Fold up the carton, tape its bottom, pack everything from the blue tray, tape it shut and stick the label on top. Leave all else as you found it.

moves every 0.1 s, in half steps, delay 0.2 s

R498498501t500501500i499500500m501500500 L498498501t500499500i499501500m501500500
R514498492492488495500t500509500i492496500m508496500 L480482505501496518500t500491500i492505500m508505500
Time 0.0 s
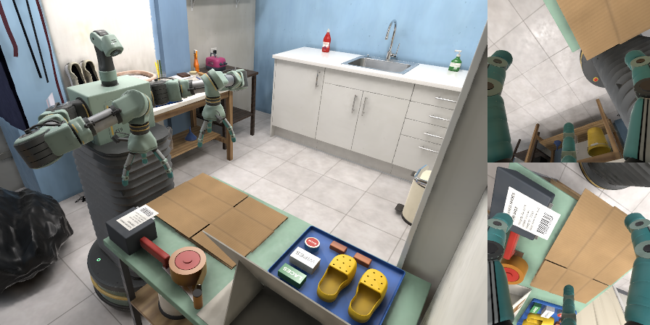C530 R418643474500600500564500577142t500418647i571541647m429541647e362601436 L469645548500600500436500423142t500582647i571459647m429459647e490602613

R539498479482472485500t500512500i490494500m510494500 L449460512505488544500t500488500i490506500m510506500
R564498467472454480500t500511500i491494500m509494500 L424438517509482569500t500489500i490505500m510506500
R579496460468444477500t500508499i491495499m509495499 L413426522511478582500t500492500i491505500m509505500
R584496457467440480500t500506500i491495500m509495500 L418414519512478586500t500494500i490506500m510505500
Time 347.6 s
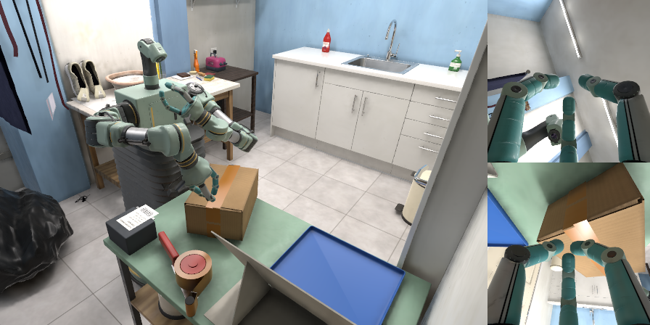C530 R475645448536590524466489593010t500484646i510506646m489506646e392601467 L428588523426434492556445438030t500523646i519489647m480489647e501663581

R521480508472456477500t500501500i501500500m500501500 L432600422515456463500
R521482508471456478500t500505498i495497497m505498497 L441606424512456458500
R520482507471456478500t500496503i506504503m494505503 L450610427510456454500
R517484506469458479500 L459614431508456451500
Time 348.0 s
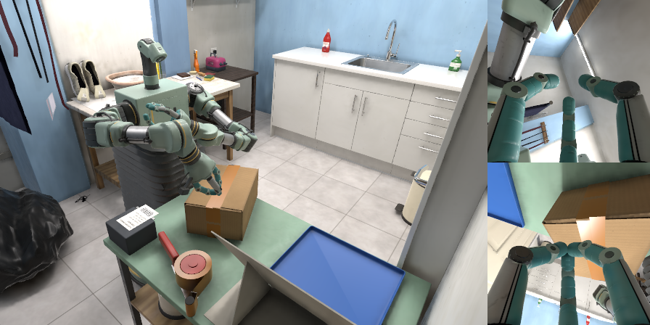C530 R479642449542588521442508581002t500489644i508503644m493503644e391601467 L416604508420450467559440446030t500523646i519489647m480489647e501662580

R516486504467458480500 L469618432507456449500
R514486503466458483500 L480622435505456446500
R513486502465458484500 L492626440502456441500
R512486500463460485500 L504628444500454437500
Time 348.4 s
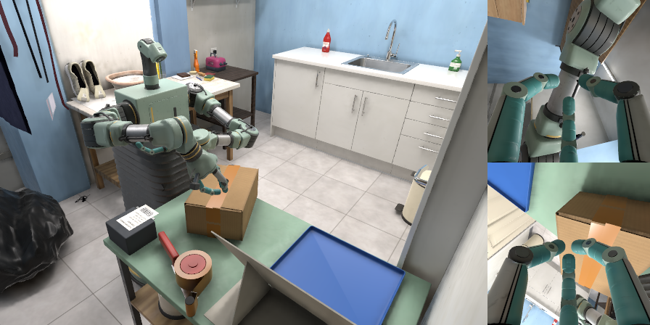C530 R483640449548586517427529561011t500486647i512506646m489507646e390602466 L409624495421474445553427457030t500523646i519489647m480489647e502656578

R512486500463460485500 L513628448498454434500e496422470
R512486500463462485500 L530624452494454427500
R511486498461462486500 L548620455490454420500
R510486497460462487500 L564616459487454415500
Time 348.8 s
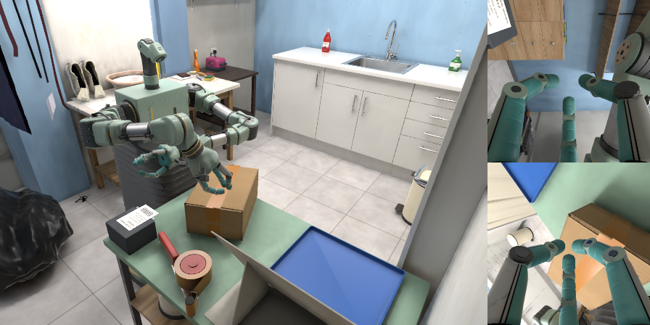C530 R485638448552584511418546535011t500486647i512506646m488507646e389602466 L410647485433500426534411469030t500523646i519489647m480489647e503644574

R510486497460462487500 L571614463487454412500
R508490498468468489500 L558590472489464427500
L536552486494478455500
R501496502492492498500 L516518495
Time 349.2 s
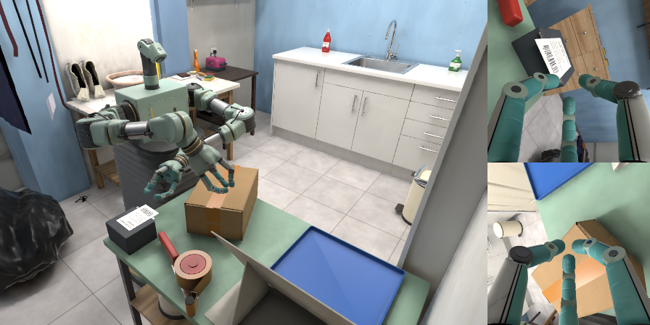C530 R487637447557582504418557505011t500486647i512506646m488507646e387602465 L421668477460521411495402479030t500523646i519489647m480489647e499632568

hold
hold
hold
hold
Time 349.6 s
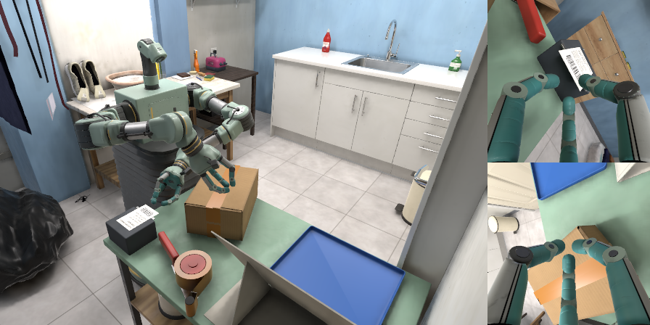C530 R488636447559581503419559497011t500486647i512506646m488507646e387602465 L424672476469524408484403480030t500523646i519489647m480489647e496629565

hold
R498498504 L500498500
hold
L500498500
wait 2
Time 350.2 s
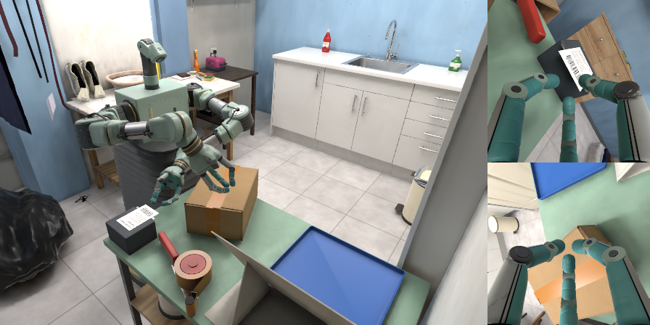C530 R487636447559581503419559497011t500486647i512506646m488507646e386602465 L424672475469524408484403480030t500523646i519489647m480489647e496629565

L490504480
L484510461
L479512449
L482508455
L487502463
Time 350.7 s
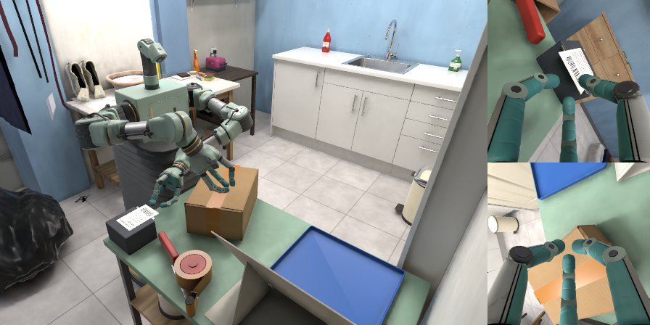C530 R487636447559581503419559497011t500486647i512506646m488507646e386602465 L423673473469524408484403480030t500523646i519489647m480489647e494630563

L490498471t500496500i496502500m504502500
L494496482i495503500m505503500
L496494493t500495500m505503500
Lt500495500i495503499m505503499
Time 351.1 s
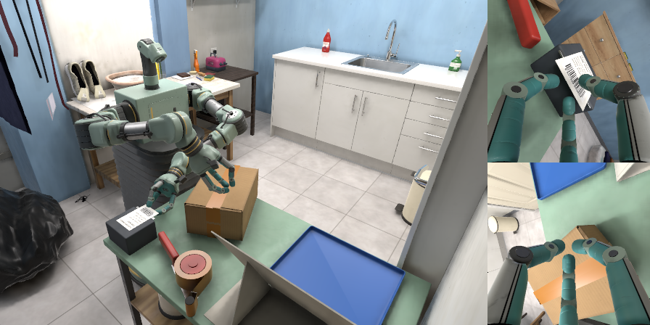C530 R487636447559581503419559497011t500486647i512506646m488507646e386602465 L421675465469524408484403480029t500522646i519489647m480489647e489632559

Lt500495500
L499496503t500499500m503502499
Lt500495497i492505496m508505496
Lt500495500i496502500m504502500
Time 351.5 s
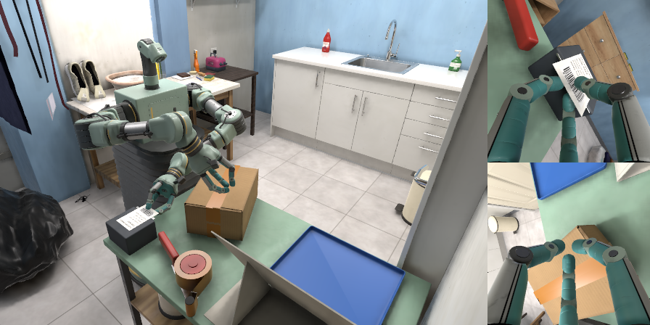C530 R487636447559581503419559497011t500486647i512506646m488507646e386602465 L420674464469524408484403480015t500516646i513492646m486492646e488631559

Lt500497501
Lt500499502i499500502m501500502
Lt500496501i498502501m503501501
Lt500495500i497502500m504502500
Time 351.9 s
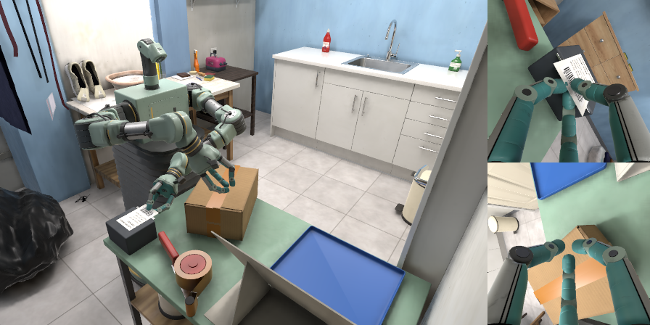C530 R487636447559581503419559497011t500486647i512506646m488507646e386602465 L420674464469524408484403480006t500512646i509495646m491495646e488631559

Lt500499500i496503500m504503500
Lt500496498i496503498m503502498
Lt500490495i489507493m510506493
Lt500483491i483511487m517510487
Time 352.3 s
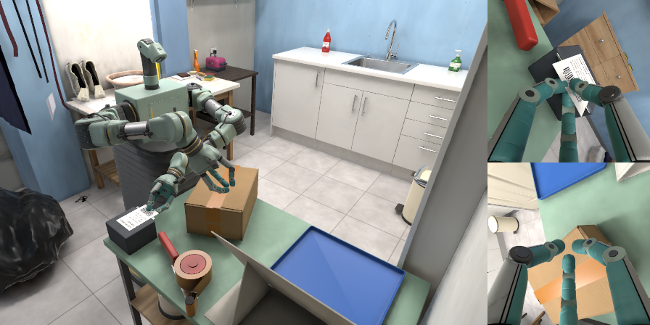C530 R487636447559581503419559497011t500486647i512506646m488507646e386602465 L420674464469524408484403480002t500510648i507495647m493496647e488631559

Lt500482489i481512485m519511485
Lt500483490i481512485m519511486
Li481512486
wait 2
L504492514
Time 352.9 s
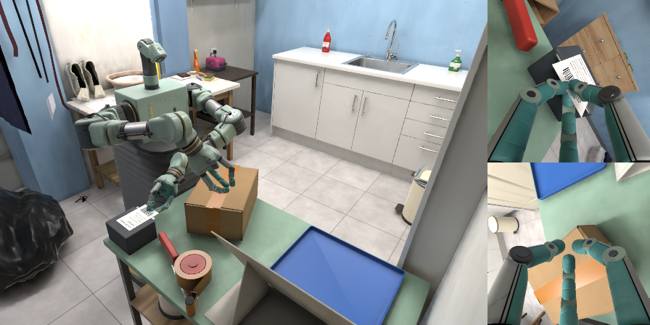C530 R487636447559581503419559497011t500486647i512506646m488507646e386602465 L420674464469524408484403480000t500508646i505496646m494497645e488631559

L506484522
L509478532
L512470539
L516448551
L521426562
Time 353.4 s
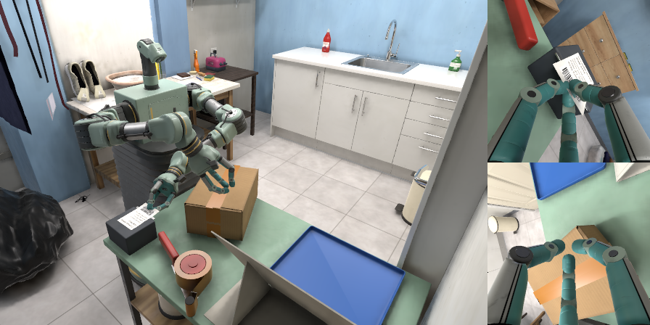C530 R487636446559581503419559497011t500486647i512506646m488507646e386602465 L421673466469524408484403480000t500508647i505496646m495497645e490630560

L520398560
L519382552
L523376540500498500500
L539382535500494500500
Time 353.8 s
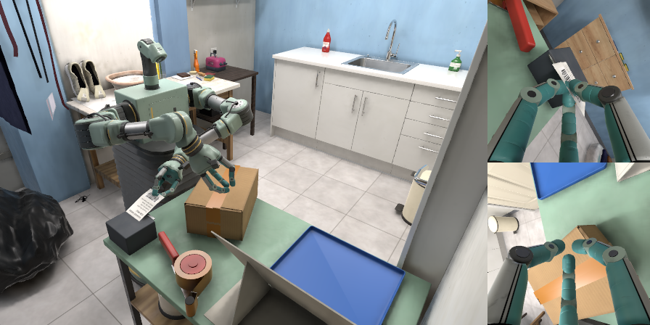C530 R487636447559581503419559497011t500486647i512506646m488507646e386602465 L424663475469524408484403480000t500508647i505496646m495497645e496620565

L567408535502488499500
L594436533503482498500
L614462532503478498500
L623476531503476498500
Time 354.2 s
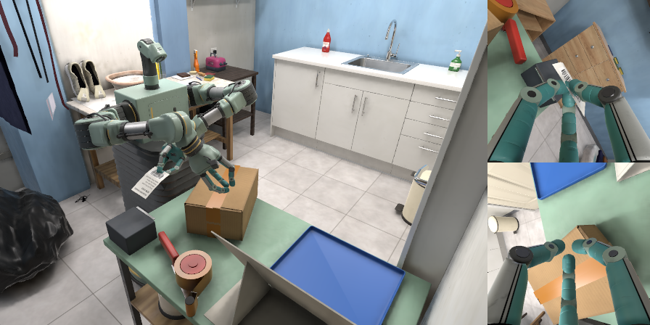C530 R487636447559581503419559497011t500486647i512506646m488507646e386602465 L430644481471524407484403479000t500508647i505496646m495497645e499602573

L627484529503476498500
L627486529503476498500
L627486529503476498500
L627484529503476498500e527472572
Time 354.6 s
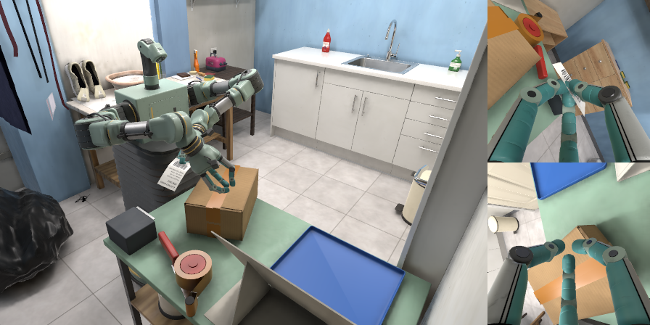C530 R488636447559581503419559497011t500486647i512506646m488507646e386602465 L450639485484527405486404475000t500508647i505496646m495497645e506595586

L626484532505476497500e520472569
L625484530505476497500e518474566
L627488529505474497500e518484561
L622498525503476498500e516494551
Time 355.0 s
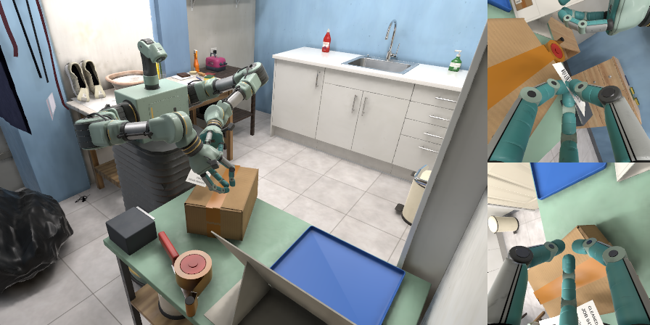C530 R487636447559581503419559497011t500486647i512506646m488507646e386602465 L472637490497529404489405472000t500508647i505496646m495497645e511591598

L601530514503480498500e520524525
L573558501502486499500
L539558495
L519536496
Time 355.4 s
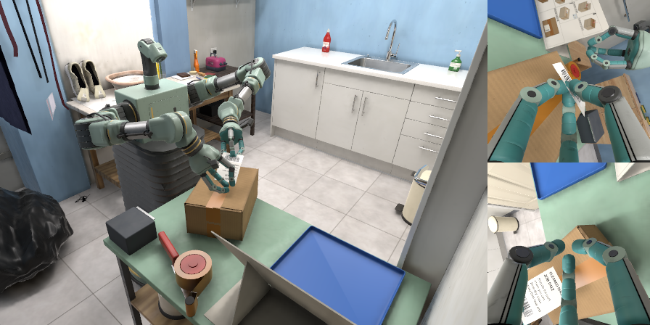C530 R487636447559581503419559497011t500486647i512506646m488507646e386602465 L492637494510531406491406468000t500508647i505496646m495497645e514589607

L504510500500498500500
hold
hold
hold
